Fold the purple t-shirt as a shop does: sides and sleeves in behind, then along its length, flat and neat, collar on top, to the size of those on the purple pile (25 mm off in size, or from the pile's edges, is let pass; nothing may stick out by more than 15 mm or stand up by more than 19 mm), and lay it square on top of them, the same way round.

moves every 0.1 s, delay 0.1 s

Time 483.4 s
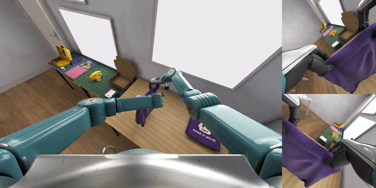C552 R526646374491599494418496558004t517539624i522558626m504557625e560581298 L501646340503599510582504442002t516459623i522442625m504442625e454584295 E500552

R505499505502505503500 L498498510502505503500
R505499506503506503500 L498498512503506503500
R506498507503507504500 L498498513503507504500
R506498508503507504500 L498498514504507504500
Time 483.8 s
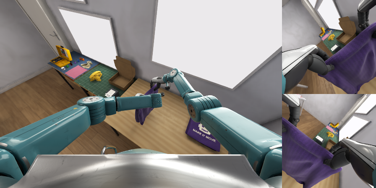C552 R528645377486599498423491563004t517539624i522558626m504557625e562583297 L501645344499599514577510436002t516459623i522442625m504442625e454583296 E500552

R507498508504508504500 L499497516504508504500
R507498508505508504500 L498497517504508504500
R507497508505508505500 L498497517504508504500
R507497509505509505500 L498498517505509504500e498500500
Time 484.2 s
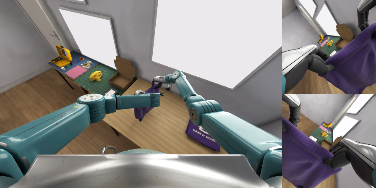C552 R530644381480598506432482571004t516539623i522558626m504557625e563587294 L500644351495598520568518429002t517459623i522442625m504442625e454581297 E500552

R507498508504509504500 L497498518505509504500e497501500
R506498508505509504500 L497498518505508504500e497503499
R506498508505508504500 L498498518505508504500e497503498
R505498507505508503500 L499498517505509503500
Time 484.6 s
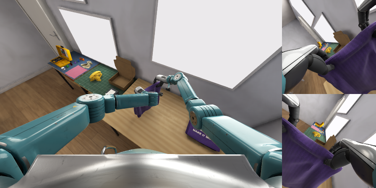C552 R533643384476596515443473578004t516539623i522558626m504557626e564590291 L499643359492596527558526423002t517459623i522442626m504442625e454581297 E500552

R505497507505509503500 L499497518506509503500
R505498507505509503500 L498497518506509503500e497501501
R505497508506509503500m501486492 L498498518505509503500e497504498
R505498507506509503500 L499498518505509503500
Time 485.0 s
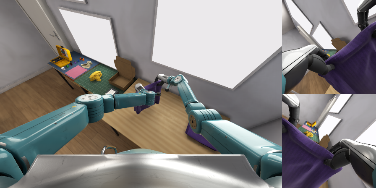C552 R535642388474593525454465582004t515539623i522558626m504558626e564593288 L498642367492593535546535418002t518459623i522441626m504442625e453582298 E500552

R505498507506508503500 L499498518506508503500
R505499506506508502500i497472486 L499497518507508502500
R504498507506509502500 L499498519506509502500
R503498507506509502500 L499498519506509502500e497503499
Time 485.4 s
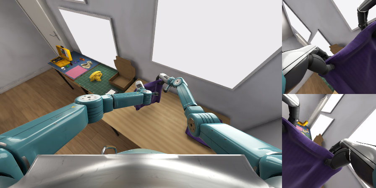C552 R538642391474590536466457583004t515539623i522558626m506558626e563596285 L498641375493590544534543417002t518459623i522441626m504442625e452582297 E500552

R503497506506508502500 L499498518506508502500
R503498506505507502500 L499499516505507501500
R503498505505507502500 L500497515505507501500
R502499505505506501500 L500498513505507501500
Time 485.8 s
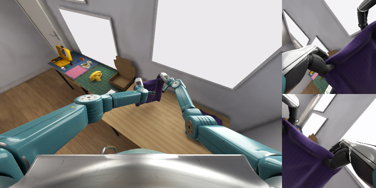C552 R539640395476586545477449583004t515539623i522558626m506558626e561598283 L498640383496586551523550417002t518459623i522441626m504442625e452582297 E500552

R502499504504506501500 L500498512504506501500
R501498503503505501500e500500499 L500499510503505501500
R501499502503504500500 L500499508503504500500
R502499502503503500500 L500499507503503500500
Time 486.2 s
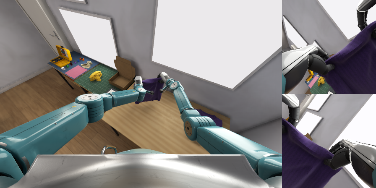C552 R540640396479583552484445582004t515539623i522557626m506558626e559598283 L498640388499583555516555418002t518458623i522441626m504443625e453582298 E500552

R501499502502502500500 L500499505502502500500
R500499502501502500500 L501499504502502500500
Le501504498
L500500501
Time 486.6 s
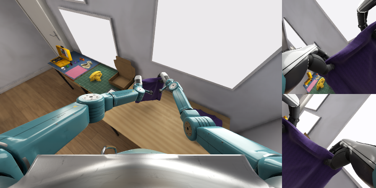C552 R540640397481582554487443581004t515539623i522557626m506558626e559598282 L498640390501582558513557419002t519458623i522441626m504443625e454581298 E500552

hold
hold
hold
hold
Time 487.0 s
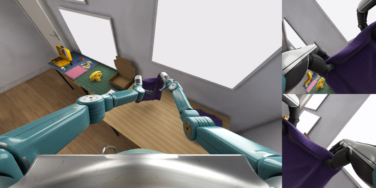C552 R540639397481582554487443581004t515539623i522557626m506559626e559598283 L498640390501582558513557419002t519458623i522441626m504443625e454582297 E500552

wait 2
B500500497
B500497489
B499493477
B498489465
